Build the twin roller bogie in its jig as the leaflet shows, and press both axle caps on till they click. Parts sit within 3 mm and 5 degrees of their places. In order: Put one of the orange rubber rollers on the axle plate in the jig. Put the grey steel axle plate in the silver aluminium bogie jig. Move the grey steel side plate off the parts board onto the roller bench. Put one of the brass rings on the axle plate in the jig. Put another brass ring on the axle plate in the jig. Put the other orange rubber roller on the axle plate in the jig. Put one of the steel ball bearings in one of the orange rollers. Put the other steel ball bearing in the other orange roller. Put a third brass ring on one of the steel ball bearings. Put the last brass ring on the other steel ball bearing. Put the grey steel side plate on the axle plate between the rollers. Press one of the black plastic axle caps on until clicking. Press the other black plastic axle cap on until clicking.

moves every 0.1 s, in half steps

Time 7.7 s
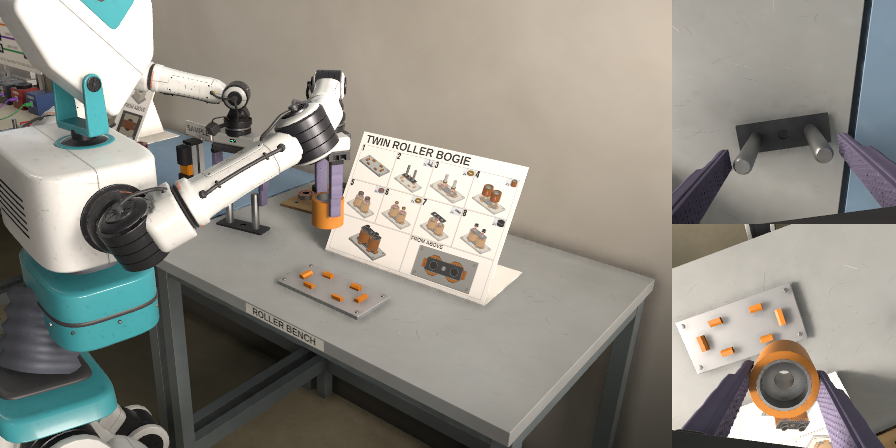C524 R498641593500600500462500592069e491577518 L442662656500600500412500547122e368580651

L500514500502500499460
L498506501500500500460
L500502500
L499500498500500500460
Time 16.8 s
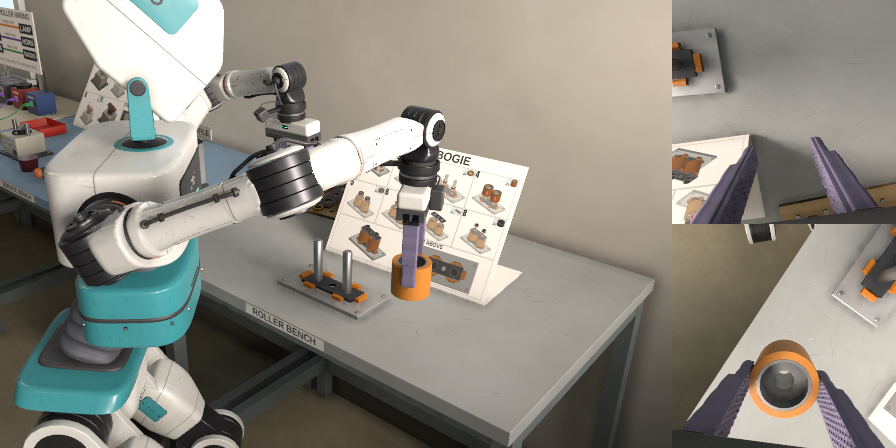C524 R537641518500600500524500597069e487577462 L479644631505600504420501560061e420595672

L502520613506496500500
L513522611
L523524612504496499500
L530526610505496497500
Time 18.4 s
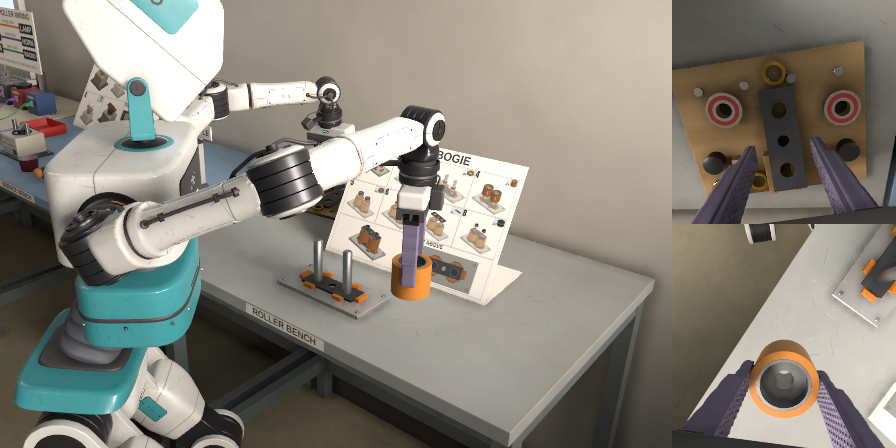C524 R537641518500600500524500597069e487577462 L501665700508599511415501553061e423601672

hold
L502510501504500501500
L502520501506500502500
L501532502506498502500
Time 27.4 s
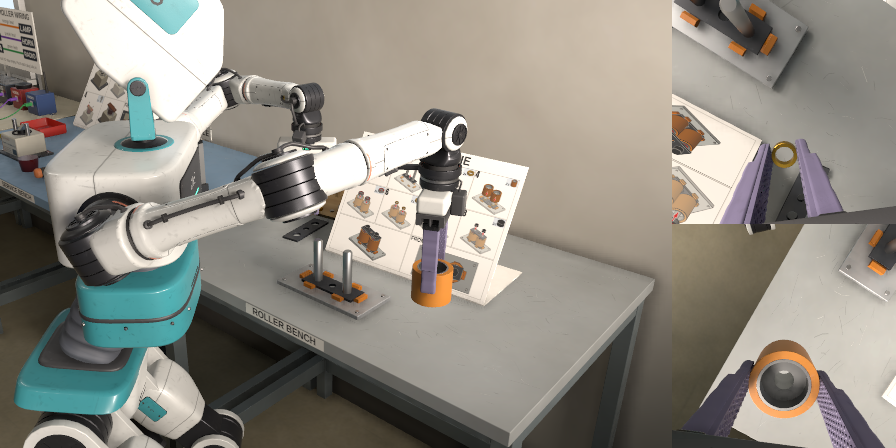C524 R546641512500600499530500595069e489579464 L487653615500600501400500498028e432593669

R498496499502500501500 L538482394498480499500e589442450
L543482396498482499500e590444438
L547484397498482499500e586450430
L549486397498482499500e581458425
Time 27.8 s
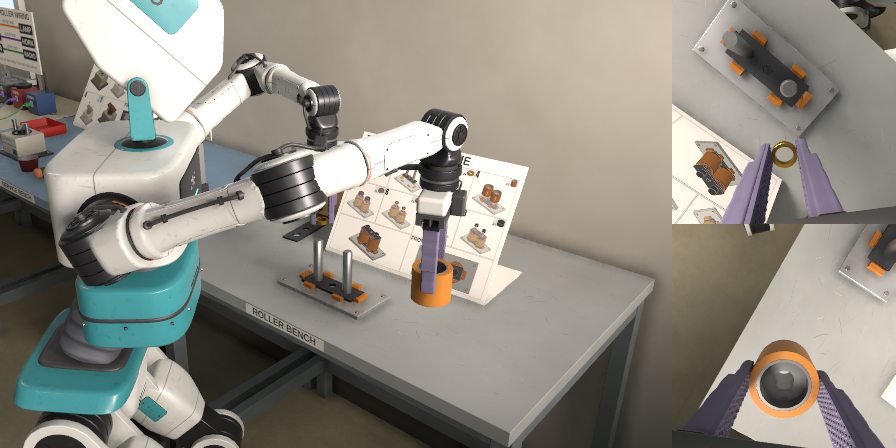C524 R546641512500600500530500595069e489580463 L496649593500600501401500484028e452581656

L551488398498480499500e576466419
L551490398498480499500e569474415
L546494401498482499500e560482417
L537498411498484499500e549486422
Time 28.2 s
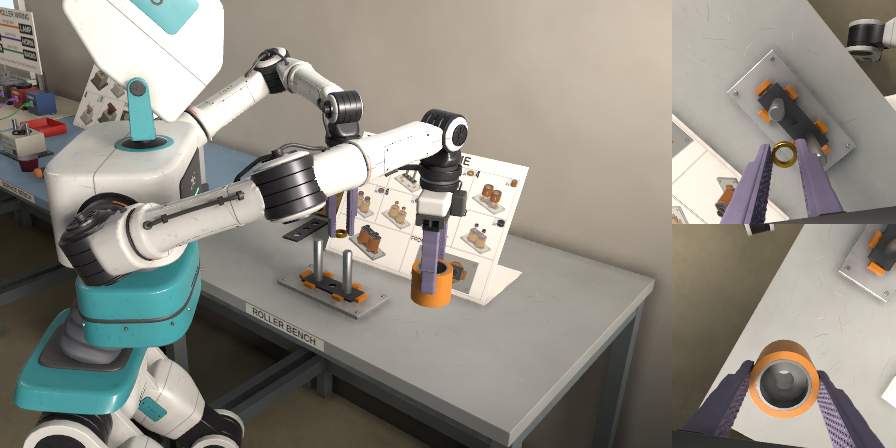C524 R546641512500600500530500595069e489580463 L507647572499600501405500470028e467575637

R499496502 L525504432496488499500
L514510458499492498500
L505508481
hold
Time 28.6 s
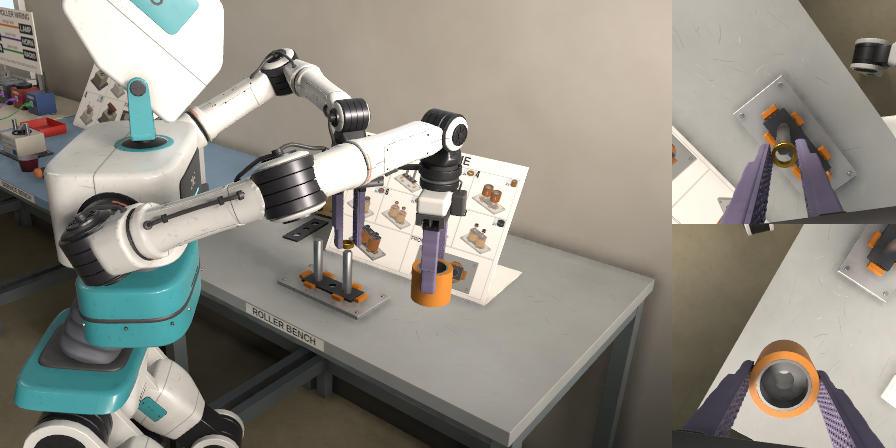C524 R546641513500600500530500595069e489580464 L509649564500600501406500466028e472574629

L500500500498500499500
hold
hold
L500508500
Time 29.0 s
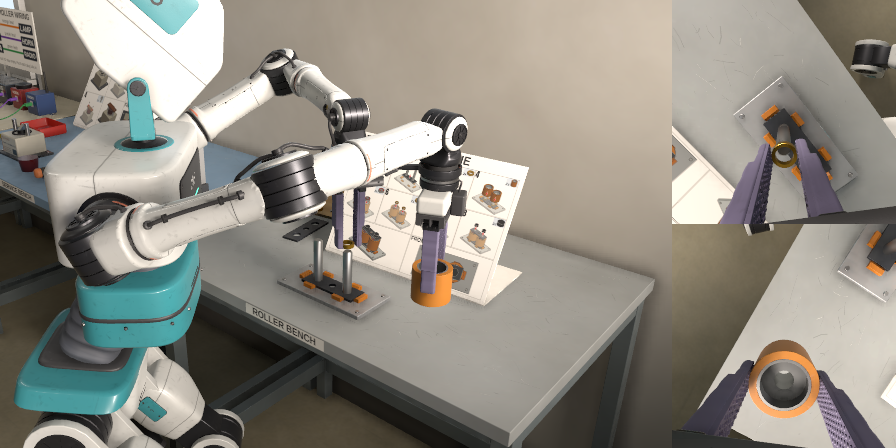C524 R546641513500600500530500595069e489580464 L509649564500600500406500466028e472574629

L502520501
L502534501
L500546500
L500562500
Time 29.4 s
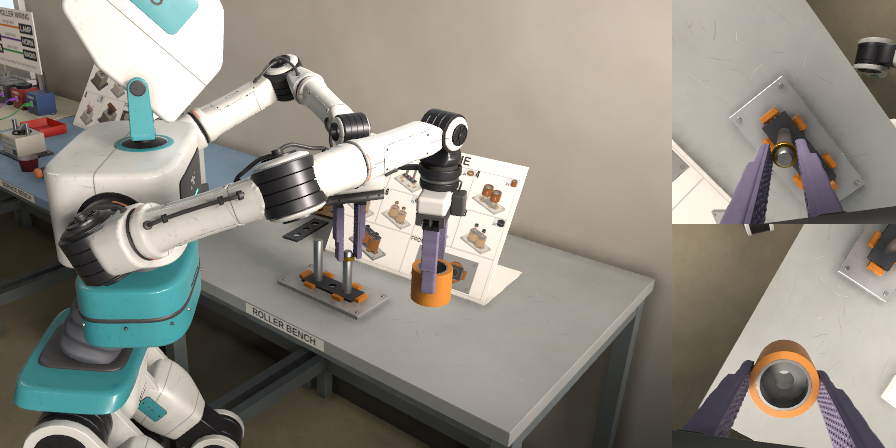C524 R546641513500600500530500595069e489580464 L510657564500600500406500466028e474577629

L500574500
L500572500
L500562500
L500544500e507514496
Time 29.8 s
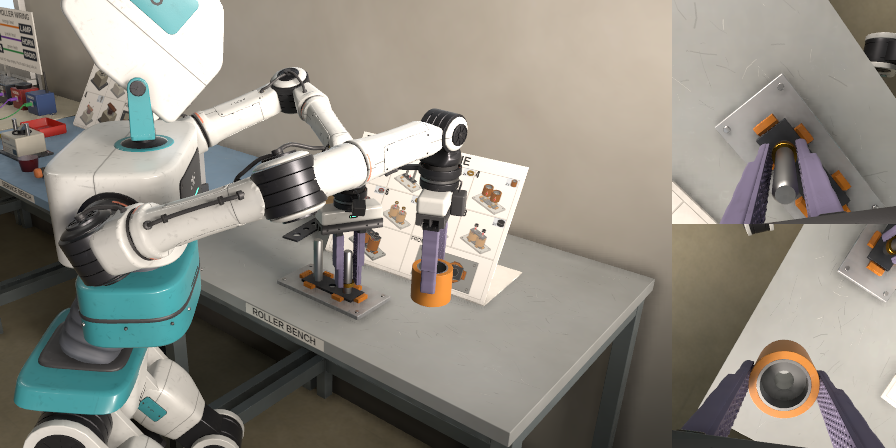C524 R546641513500600500530500595069e489580464 L510672564500600500406500466028e477584629

L500526500500500500510
L500512500
hold
hold
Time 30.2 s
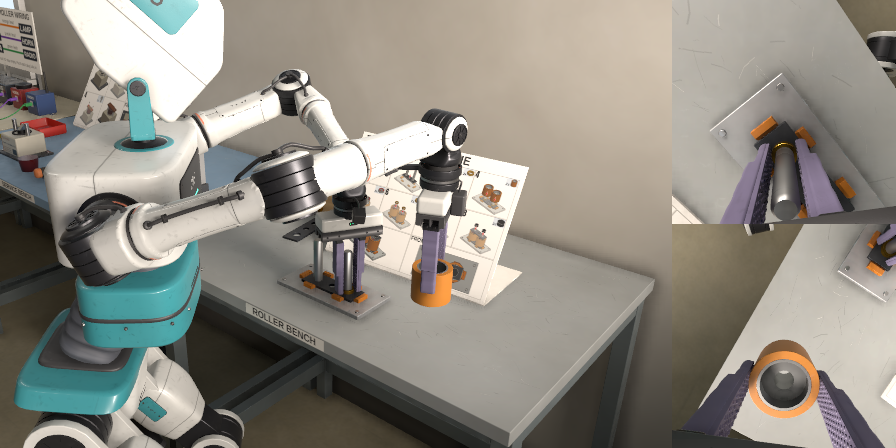C524 R546641513500600500530500595069e489580464 L510675564500600500406500466034e478585628

hold
hold
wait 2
L500486500
L500466500
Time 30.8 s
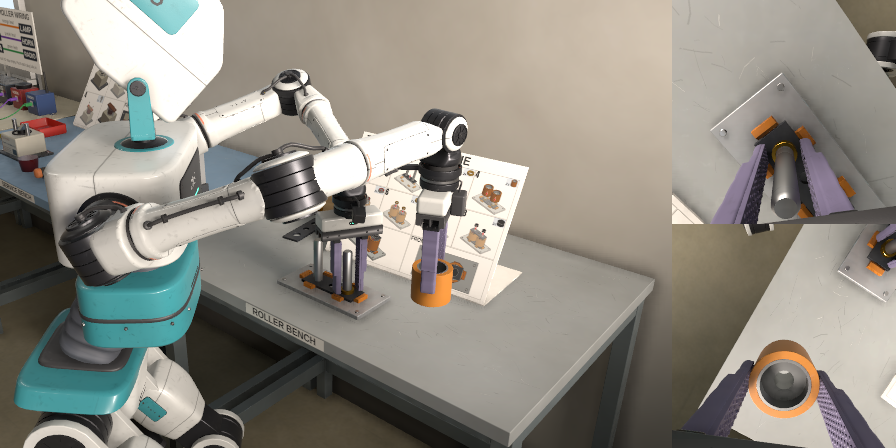C524 R546641513500600500530500595069e489580464 L510674564500600500406500466038e478585628

L498436499
L498414501
L497402510
L495404526e470460519
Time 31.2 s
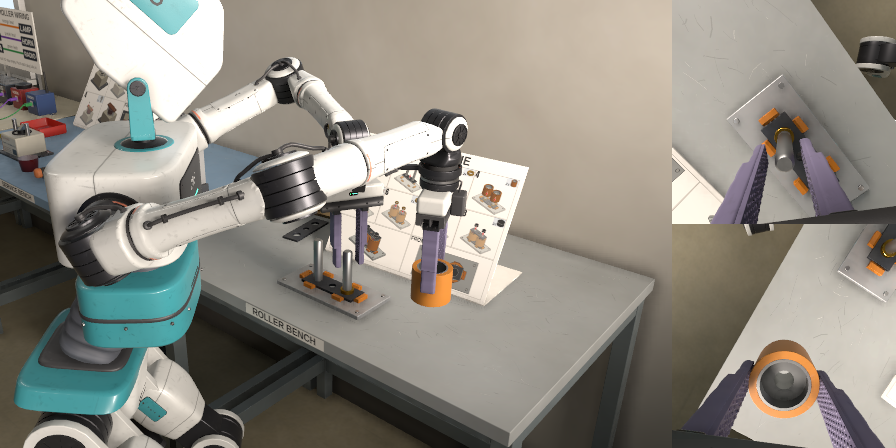C524 R546641513500600500530500595069e489580464 L510657565500600500406500466038e474578630

L486424556e457470542
L480446586500500500506e448490567
L474470603e441506577
L473486607e437514578
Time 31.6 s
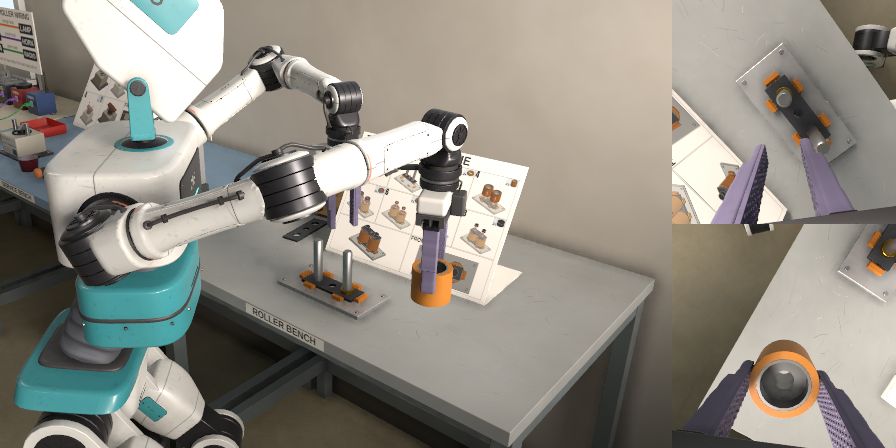C524 R546641513500600500530500595069e489580464 L506644581501600500406501466043e462575643

L468498607e434524575
L464506606e431532570
L462510606e428538565
L460514605e426542558
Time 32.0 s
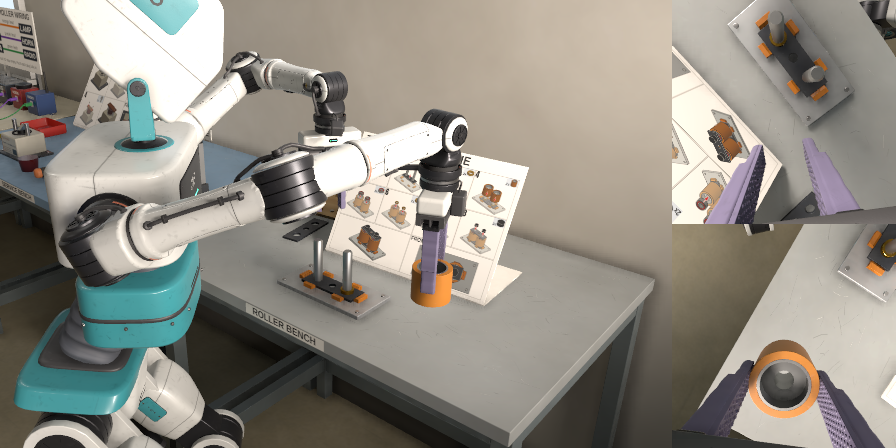C524 R546641513500600500530500595069e489580464 L498644604501600499406500466044e446582659

L460516605
L460520605
L465522604
L467524605
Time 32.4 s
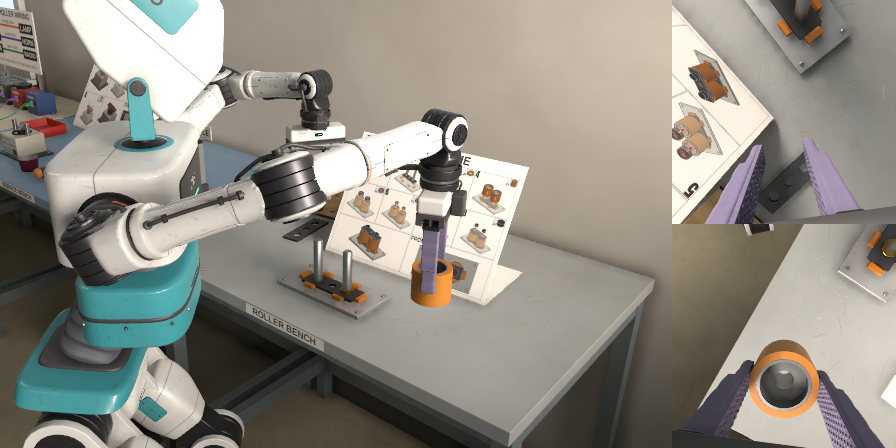C524 R546641513500600500530500595069e489580464 L490648627501600499406500466044e429594670

L474526607
L480528609
L490530609
L499532610
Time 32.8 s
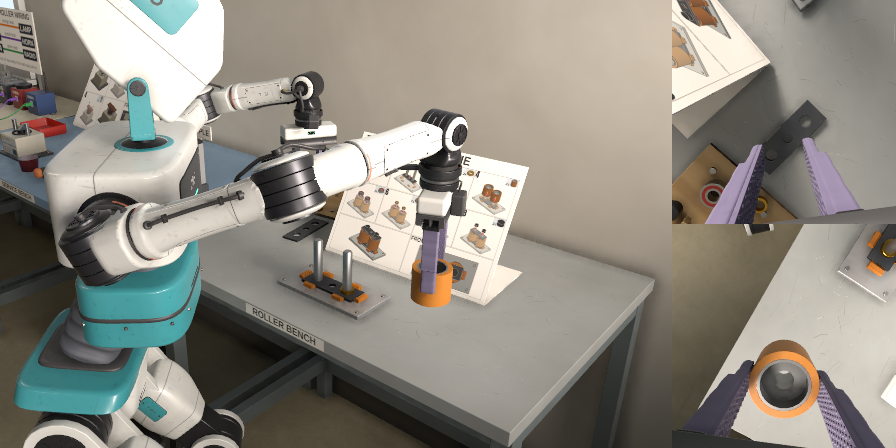C524 R546641513500600500530500595069e489580464 L485654650500600499406500466044e416605673

L507534608
L514536606
L516538600
L517538590
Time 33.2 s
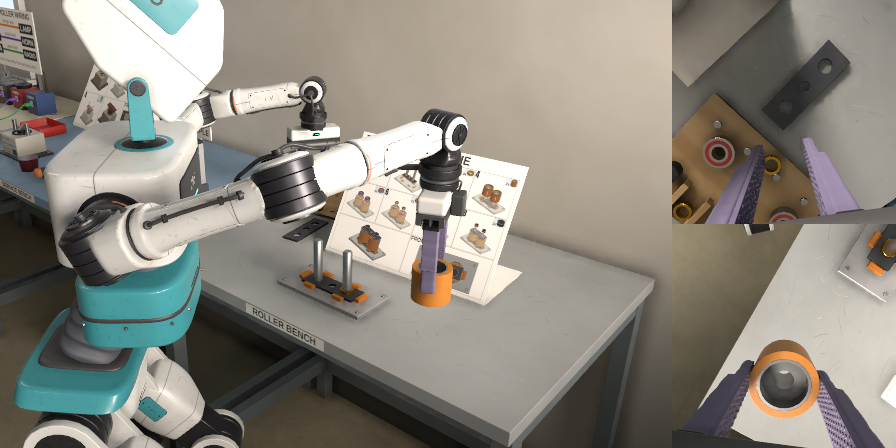C524 R546641513500600500530500595069e489580464 L487662672500600499406500466044e413607673

L511534565
L506526537
L503512518
L502504507
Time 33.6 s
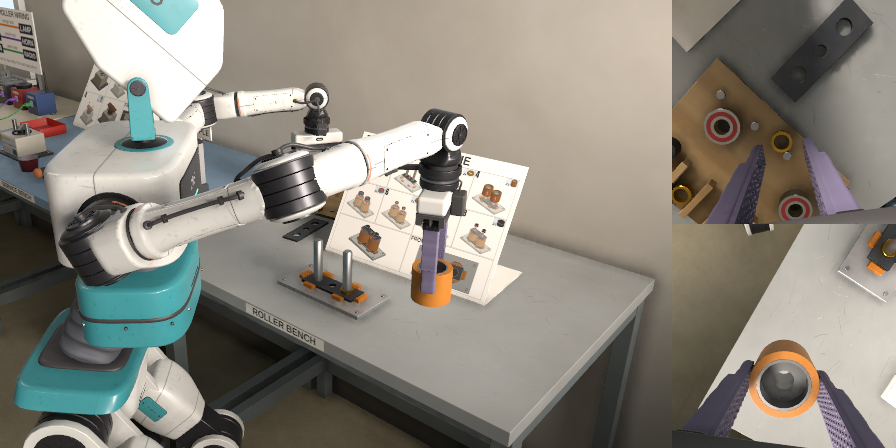C524 R546641513500600500530500595069e489580464 L489667682500600499406500466044e414607673

hold
hold
L502508499
L502518499
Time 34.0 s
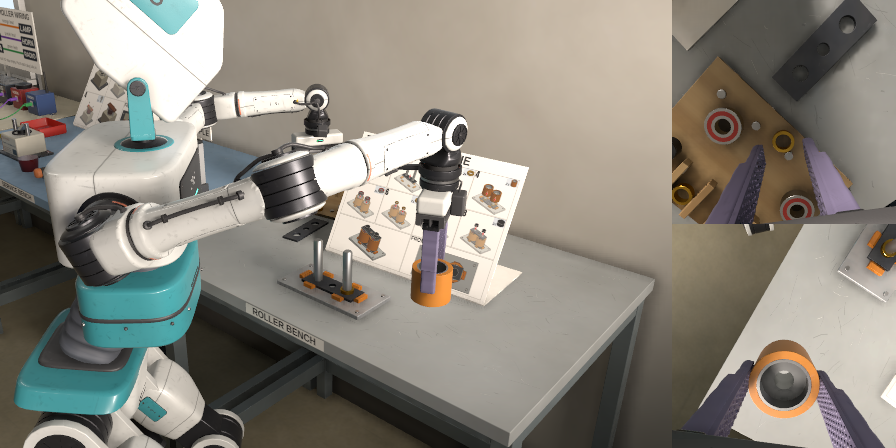C524 R546641513500600500530500595069e489580464 L489669682500600500406500466044e415607673

L502530499
L502538501
L500534500
L500522500500500500460
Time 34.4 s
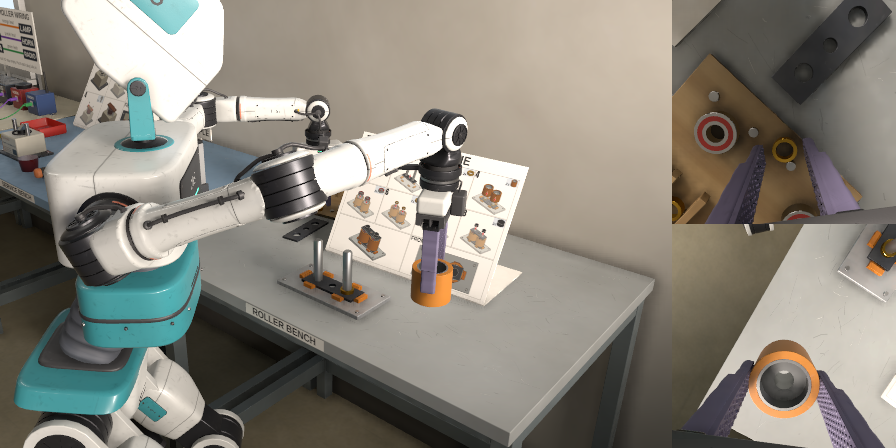C524 R546641513500600500530500595069e489580464 L490676682500600500406500466044e415608673

L500512500500500500460
L500506500500500500460
hold
L498502499500500500467
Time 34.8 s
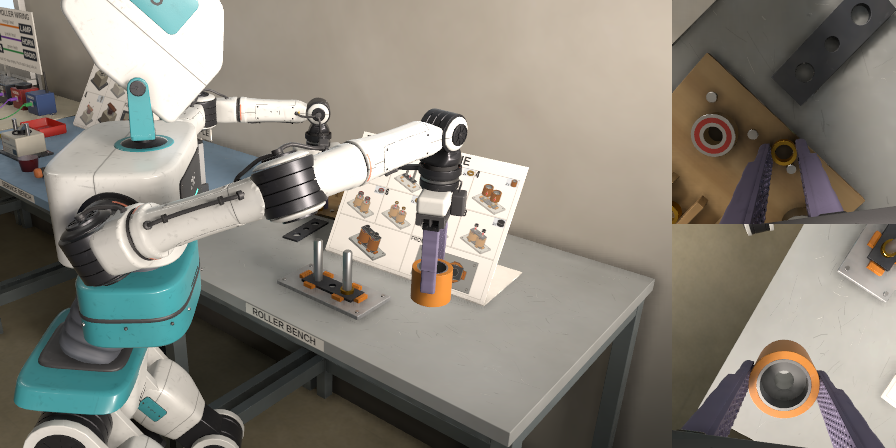C524 R546641513500600500530500595069e489580464 L490677682500600500406500466028e415608673

hold
hold
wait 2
L498490493
L495476480
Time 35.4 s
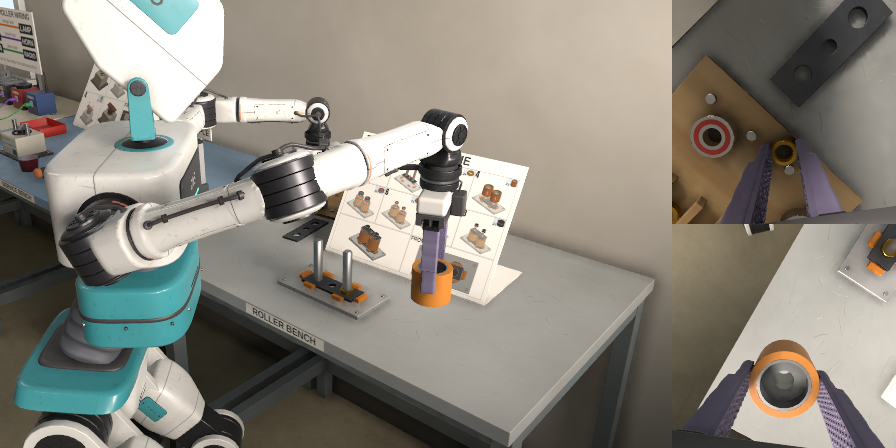C524 R546641513500600500530500595069e489580464 L489676681500600500406500466028e415608673

L492462454
L486456430
L479456411
L475460402
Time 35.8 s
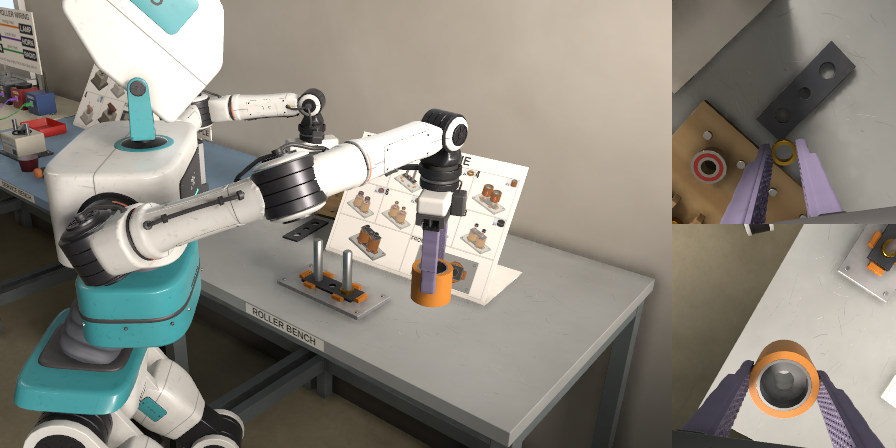C524 R546641513500600500530500595069e489580464 L486667664500600501406501466028e412609673

L478464399
L481466397
L483466396
L488468393
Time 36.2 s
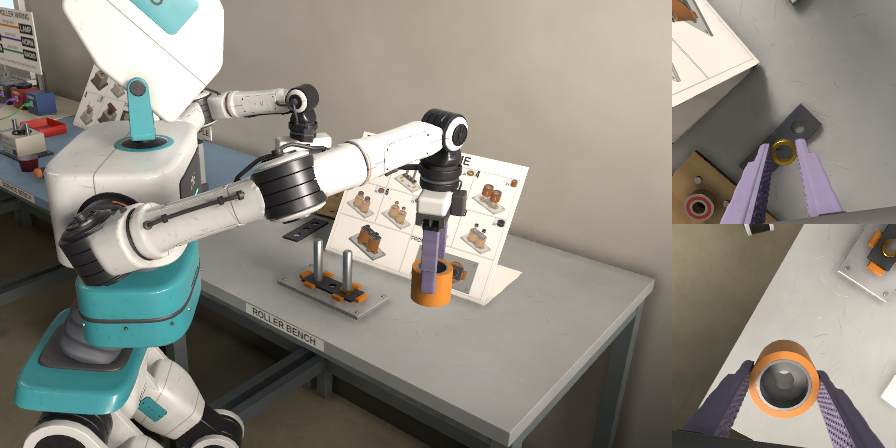C524 R546641513500600500530500595069e489580464 L482659642500600501406501466028e414607673

L495470391e550464493
L501472390e563456488
L509472393e571450482
L515476392e580446472
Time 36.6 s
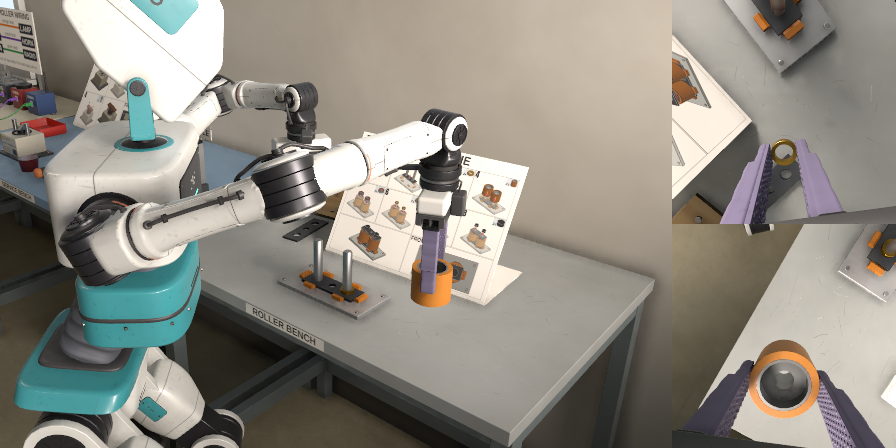C524 R546641513500600500530500595069e489580464 L483653619500600501406500466028e427598671

L522476392e585442463
L528476392
L530480392
L530484392
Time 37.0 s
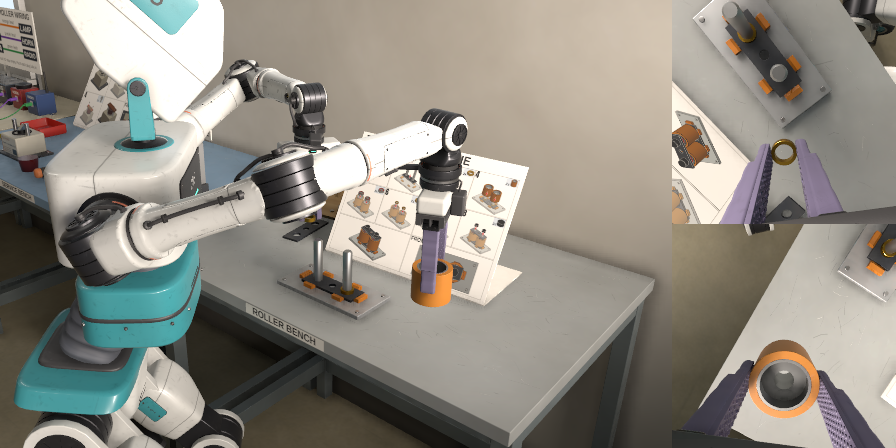C524 R546641513500600500530500595069e489580464 L488649599499600501406500466028e447586661

L530488398e575458432
L526492407
L517500432
R500496500 L510506457
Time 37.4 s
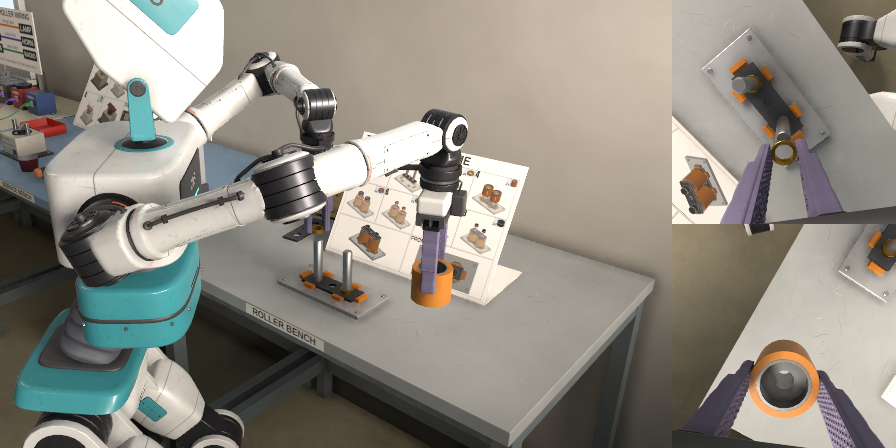C524 R546641512500600500530500595069e489580464 L493648579500600501406500466028e461579647

L503506480
hold
L500500500
hold
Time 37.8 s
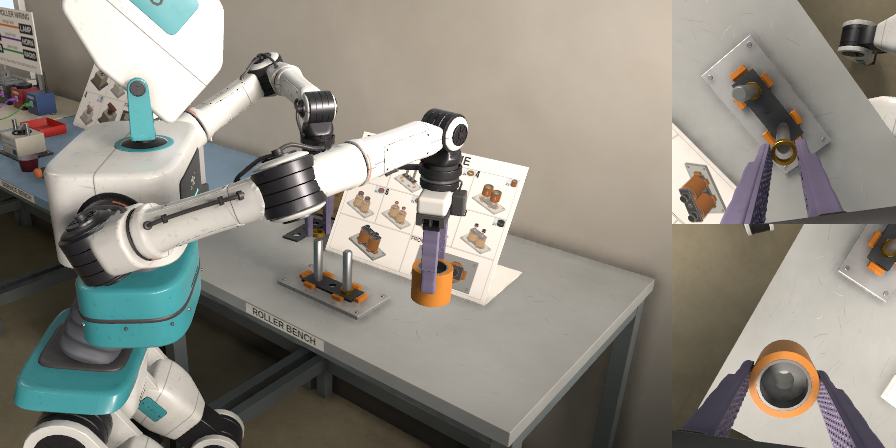C524 R546641513500600500530500595069e489580464 L494649577500600500406500466028e462579646

hold
hold
L500510500
L502522501
L502534501
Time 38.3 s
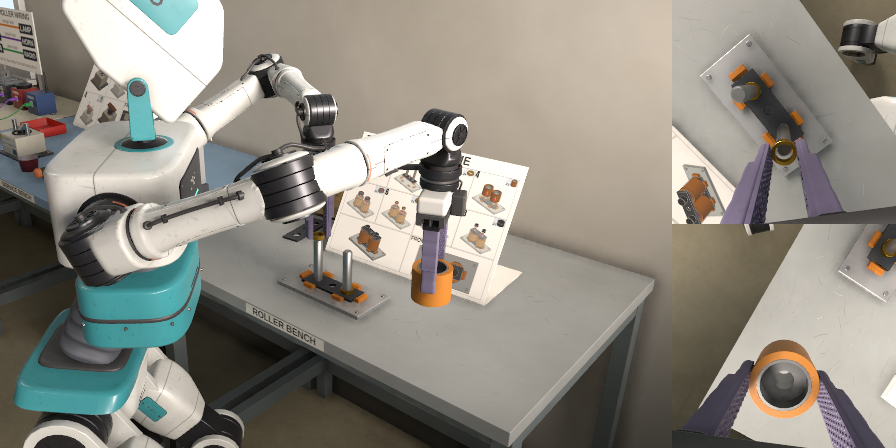C524 R546641512500600500530500595069e489580464 L494651578500600500406500466028e463580646

L500544500
L498562499
L500574500
L500572500e513524497
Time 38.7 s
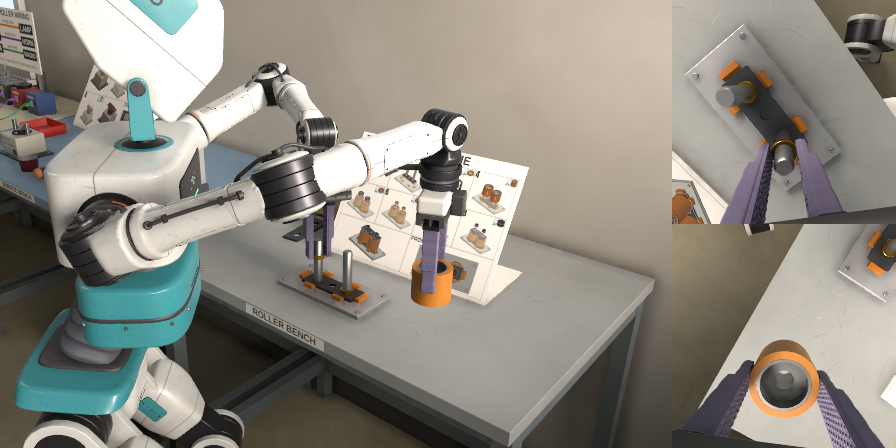C524 R546641513500600500530500595069e489580464 L494664578500600500406500466028e466586646

L500562500
L500544500
L500528500500500500510
L500512500
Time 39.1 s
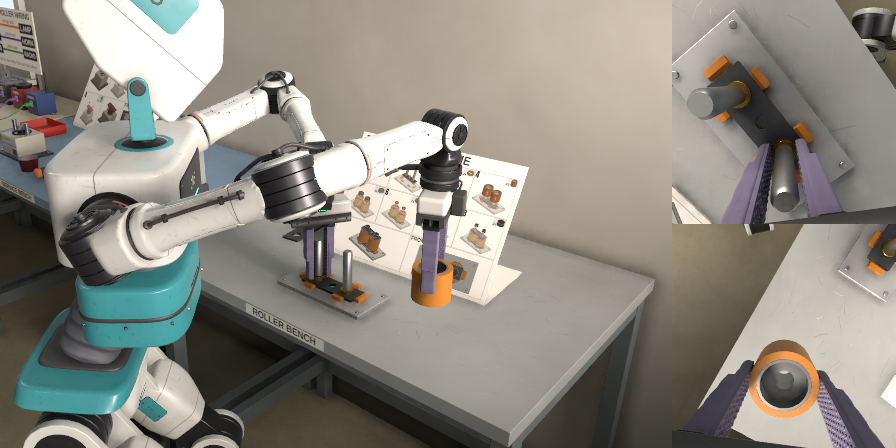C524 R546641513500600500530500595069e489580464 L494674578500600500406500466028e468589646

L500504500
hold
hold
hold
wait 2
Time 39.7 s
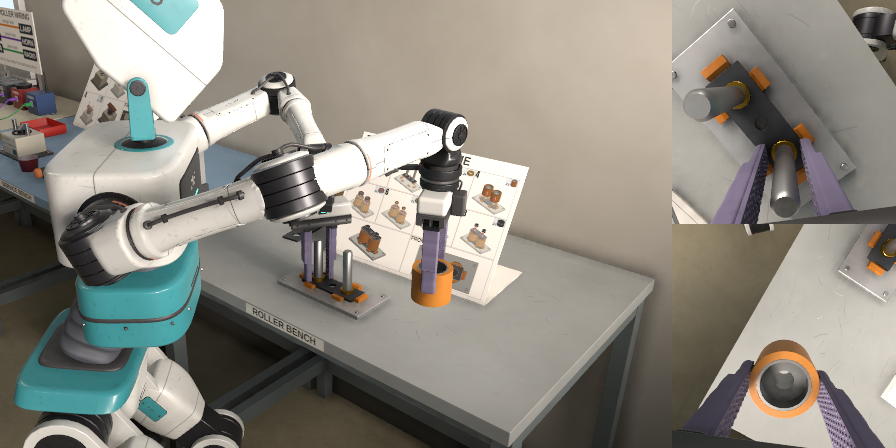C524 R546641512500600500530500595069e489580464 L494675578500600500406500466038e468590646

R493492510 L499486502
R482486526 L496470505
R463484550 L492448514
R449484571 L484432529500498500500
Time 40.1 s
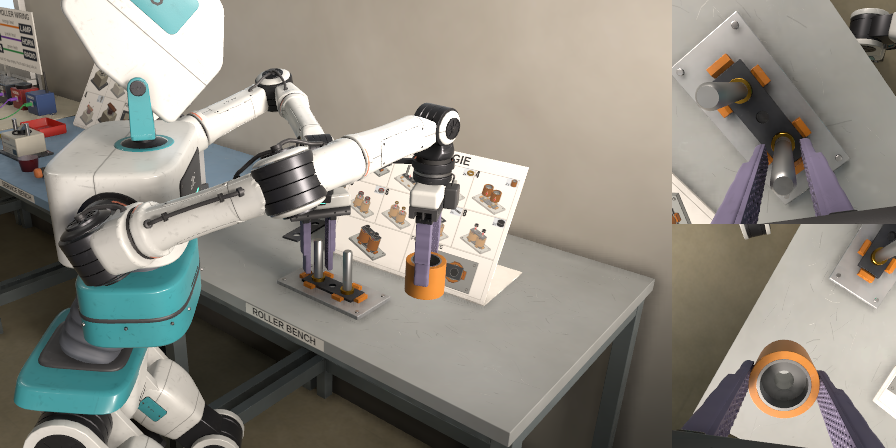C524 R542639518500600500530500595069e488578465 L493669579500600500406500466038e465587647

R442486583 L471428546
R438488589 L456434561500500500540e430484551
R438492591 L446444568500500500540
R435492592 L437456572502498501540
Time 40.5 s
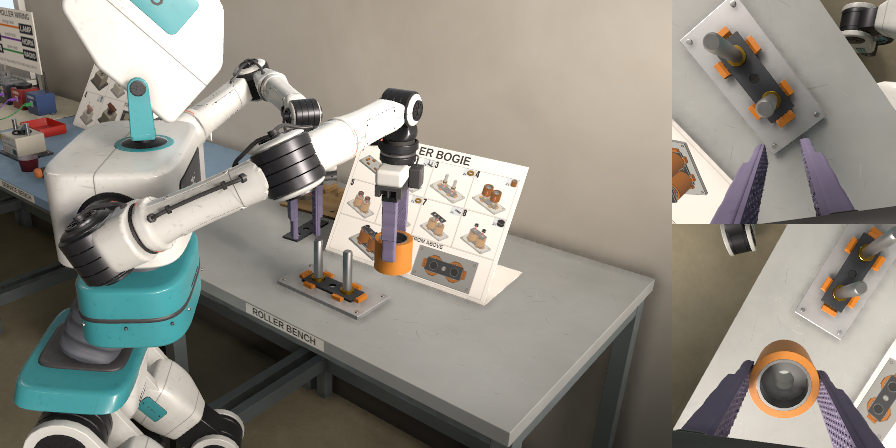C524 R529637537500600500530500595069e487575474 L485654591501600499406501465048e450585659

R435496592e492486560 L432466574501498502540
R438500589e489488563 L433472577501500502522
R442506583e489494561 L442476583
R448510577e490500557 L456480590
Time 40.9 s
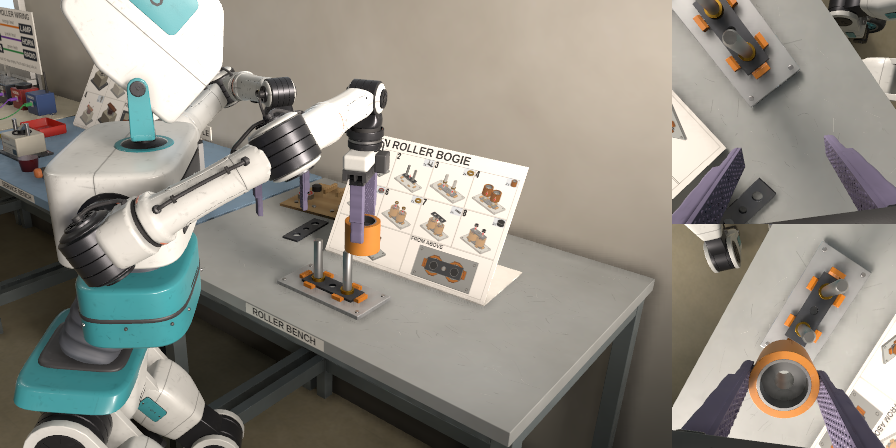C524 R515638557500600500530500595069e485573487 L471647608501600499407501464091e429593670

R462514554 L488486594501498502500
R479516530 L519492597
R493510510 L548498590
L564504582
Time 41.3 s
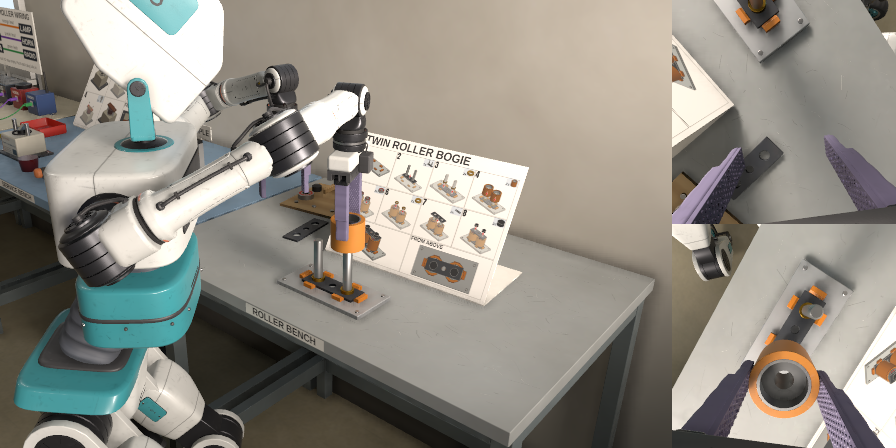C524 R509642565500600500530500595069e484574493 L474645628500600499407500464091e418602673

L567508573
L562512563502498499500
L546516544
L528516526
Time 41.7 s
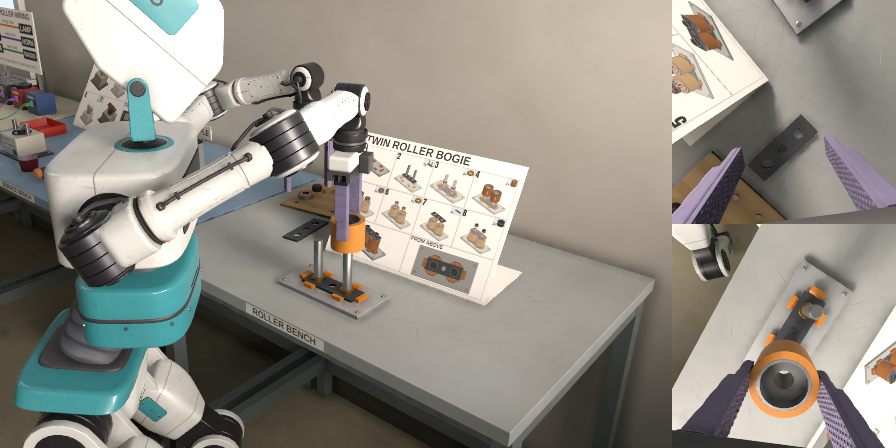C524 R509642565500600500530500595069e484574493 L486647641500600499407499463091e421601672

L513510512
hold
hold
hold
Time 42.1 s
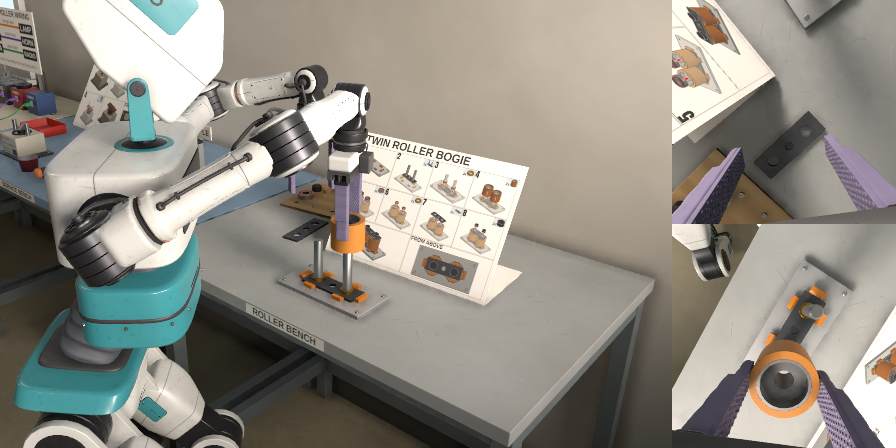C524 R509641565500600500530500595069e484574493 L487649642500600500407500463091e421602672

R500498500
R500500500
R500508500
R500518500
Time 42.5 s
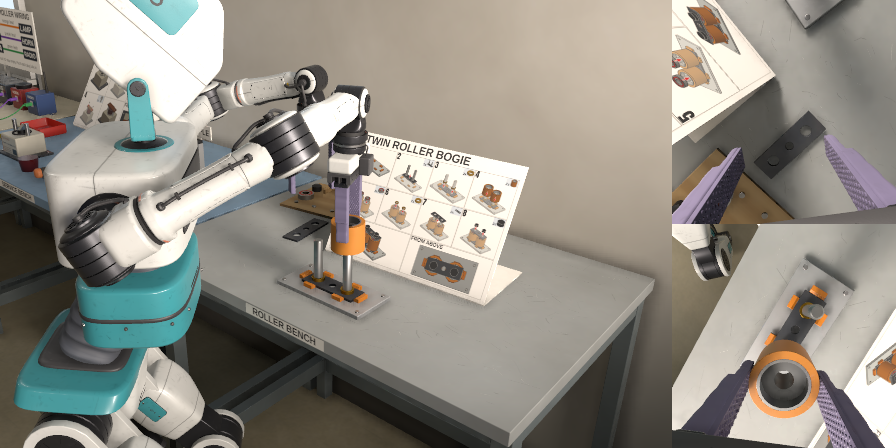C524 R509643565500600500530500595069e485574493 L488649642500600500407500463091e421602672

R500528500
R498538499
R498558499
R500568500
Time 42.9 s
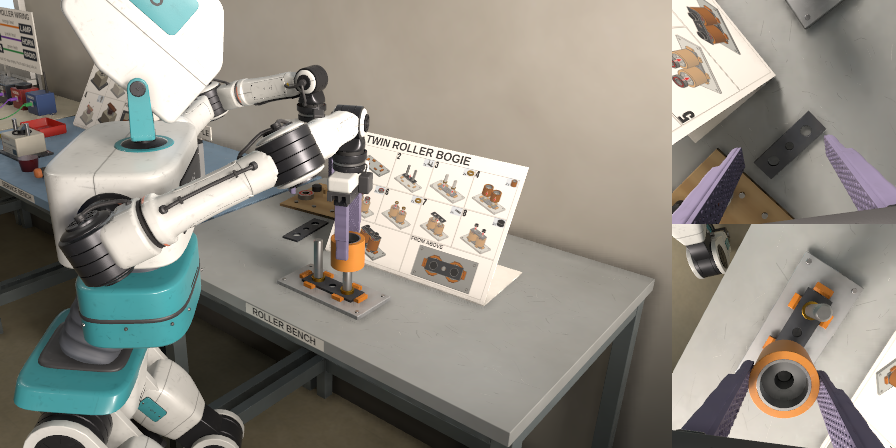C524 R509654564500600500530500595069e487578493 L488649642500600500407500463091e421602672

R500564500
R500554500
R498536501
R500524500500500500514
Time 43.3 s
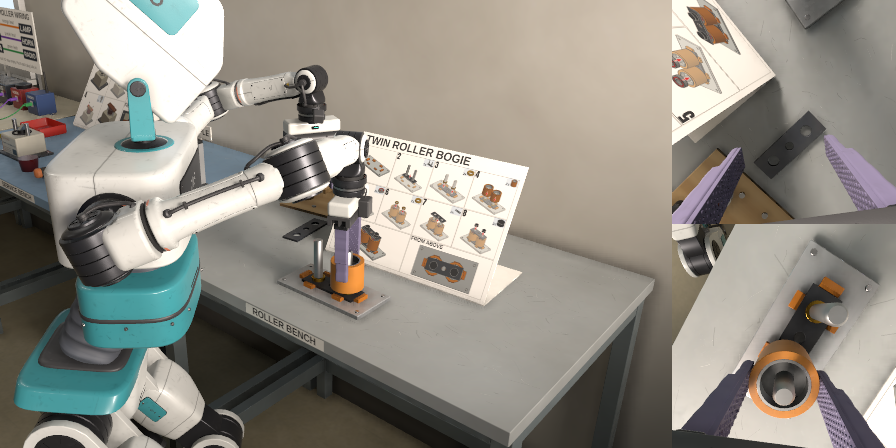C524 R509665564500600500530500595069e489584493 L488649642500600500407500463091e421602672

R500512500
hold
hold
hold
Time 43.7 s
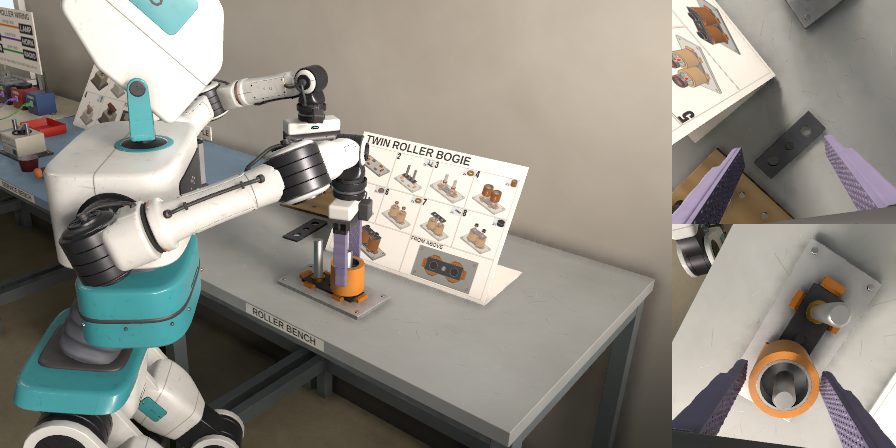C524 R509666564500600500530500595083e489585493 L487649642500600500407500463091e421601672

hold
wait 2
R500498500e497490503 L500498500e500490500
R500488500e497480503 L500488500e500480500
R498472499e499470502 L500472500e500470500
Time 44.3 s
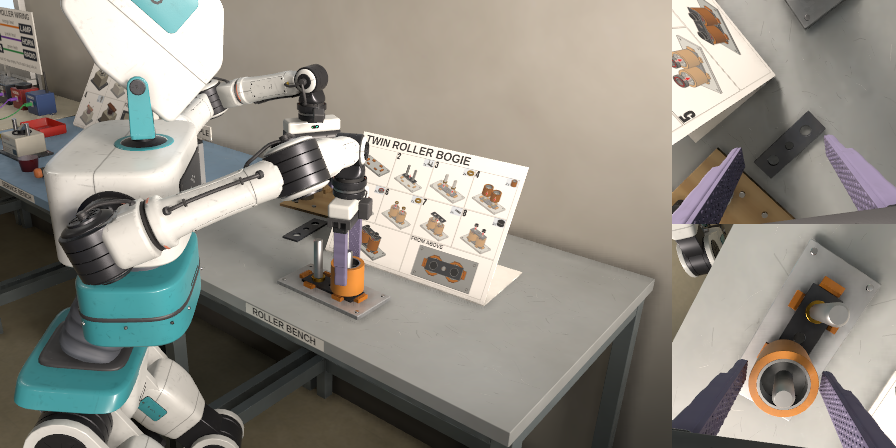C524 R509665565500600500530500595083e489583493 L488647642500600500407500463091e421600672

R500460500e499462502 L500460500e502462501
R500450500e498456501 L500450500e502456499
R500454500e498460499 L500454500e502460499
R500462500e500466500 L500462500e502466501
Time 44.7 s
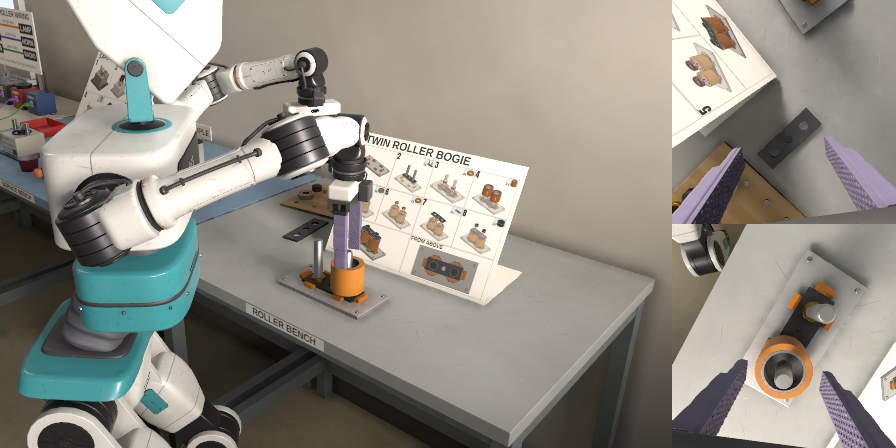C524 R509655565500600500530500595083e488574493 L488638642500600500407500463091e422591672

R500468500e502466501 L500468500e500466500
R500462500e500462500 L500462500e500462500
R500462500e499462502 L500462500e500462500
R500464500e499464502 L500464500e500464500
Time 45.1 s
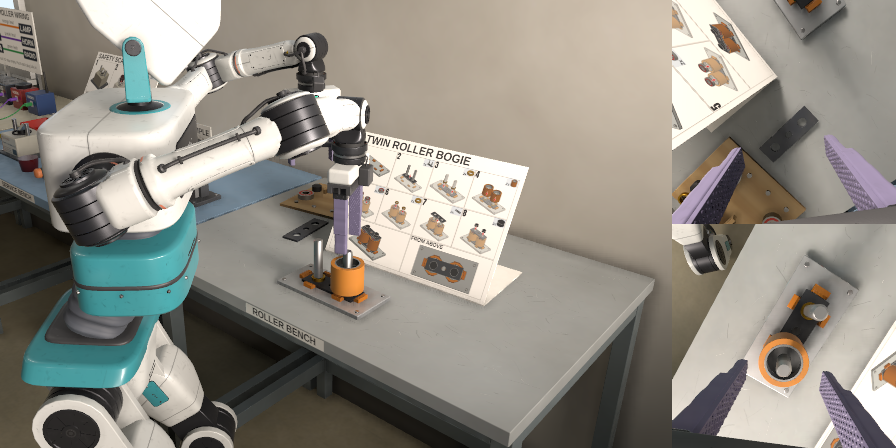C524 R509647565500600500530500595083e489566493 L487630642500600500407500463091e422583672

R500466500e502466501 L500466500e502466501
R500462500e502462501 L500462500e502462501
R500458500e499458502 L500458500e500456500
R500462500e499462502 L500462500e500460500
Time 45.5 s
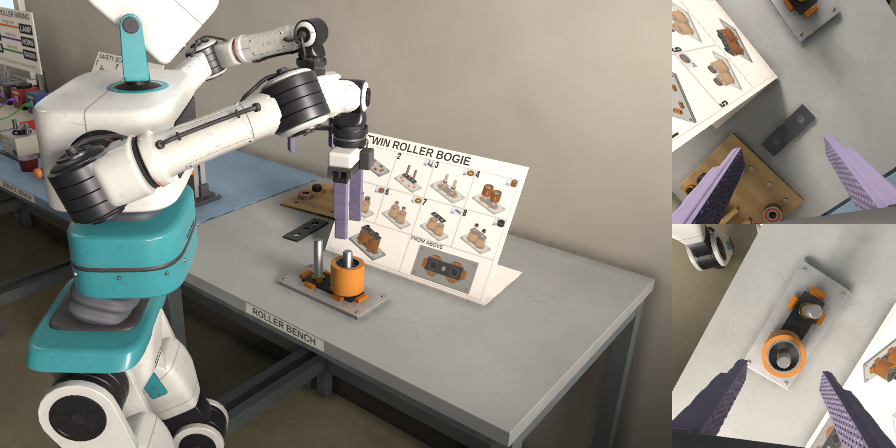C524 R509638565500600500530500595083e489557493 L487621642500600500407500463091e422574672

R500468500e501466502 L500468500e500464500
R500478500e501470502 L500478500e498468501
R500490500e501482502 L500490500
Re502496501
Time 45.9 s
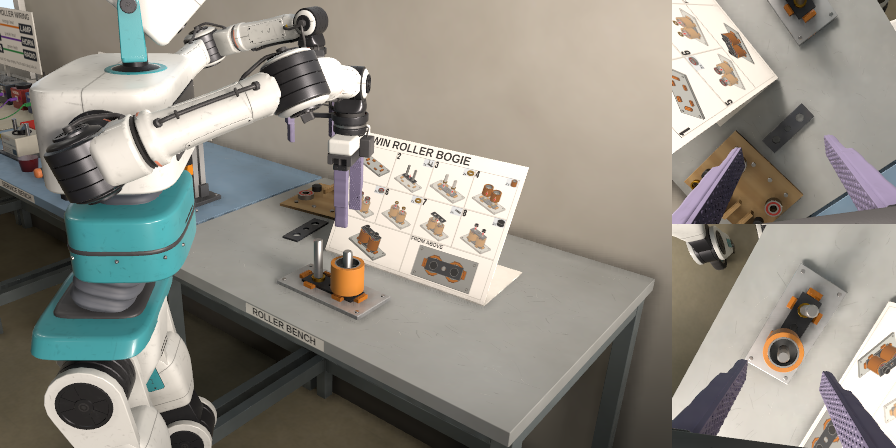C524 R509633565500600500530500595083e489551494 L487616642500600500407500463091e421568672

hold
hold
hold
hold
B500500493
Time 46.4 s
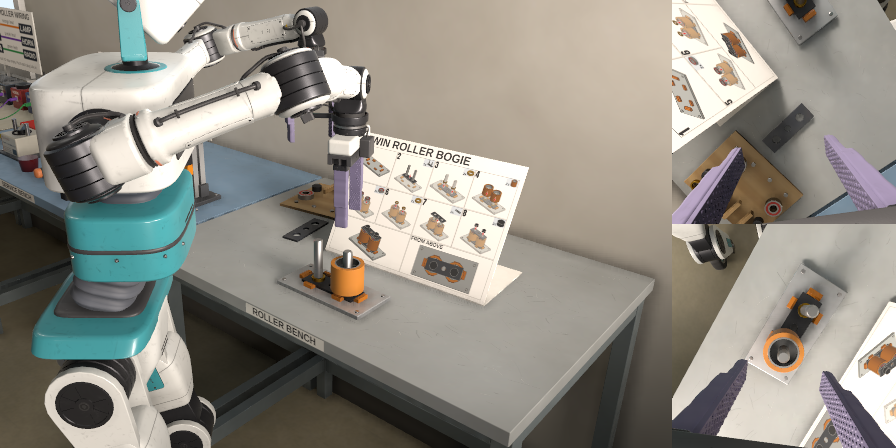C524 R509634565500600500530500595083e489551493 L487616642500600500407500463091e421568672

B500500482
L500498500 B500500468
R501500496 L500498498 B500500456
B500500446
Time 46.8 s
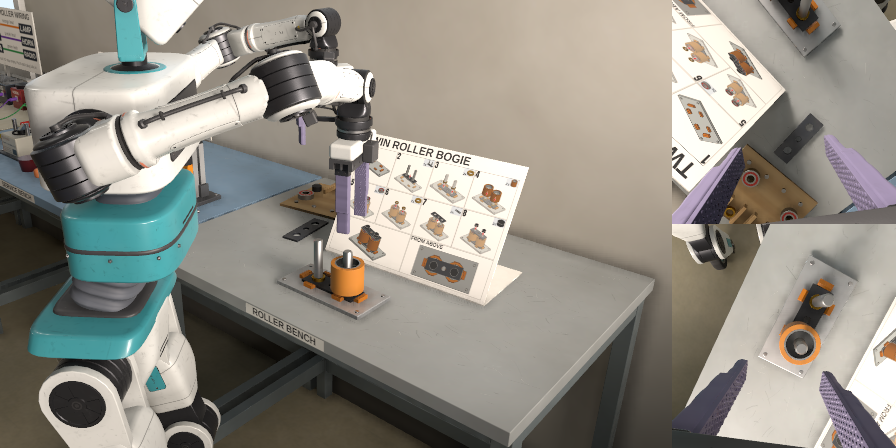C524 R512634555500600500538500592083e485551486 L497616634500600500404500471091e433568670

L502500498 B500500438
L502500498 B500500431
B500500427
B500500425
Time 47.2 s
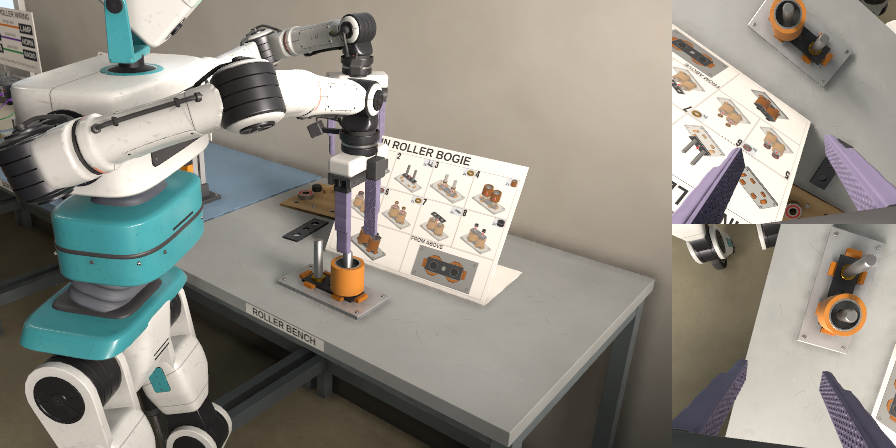C524 R513634532500600500556500583083e473551470 L515616613500600500400500491091e460568661

B500500425
B500500429
B500500434
B500500442
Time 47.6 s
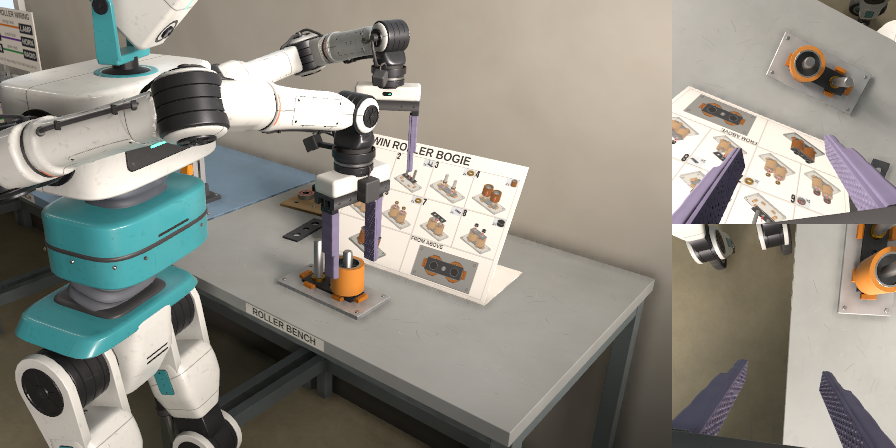C524 R510634508500600500573499569083e457551456 L529616586500600500401500513091e486568645

B500500451
B500500463
L499500503 B500500475
B500500488
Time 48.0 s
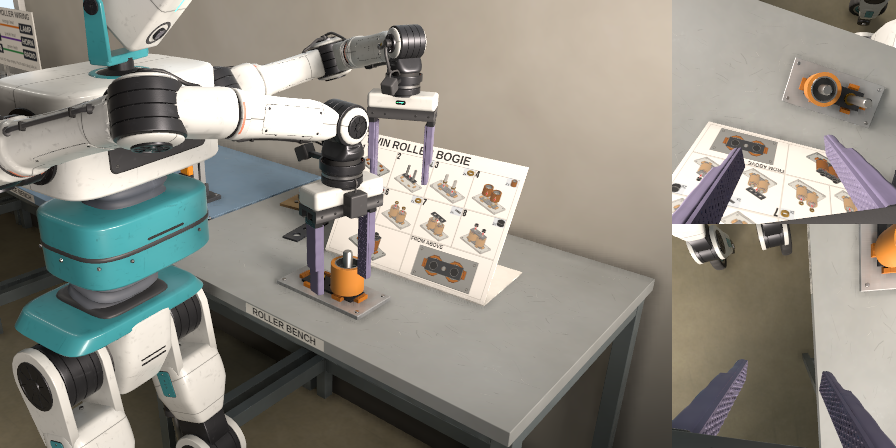C524 R506634495500600500580499559083e447551450 L534616571500600500403500525091e499568634

R501498502 L500500504500500500500 B506500495
B519500496
B535500492
B547499488
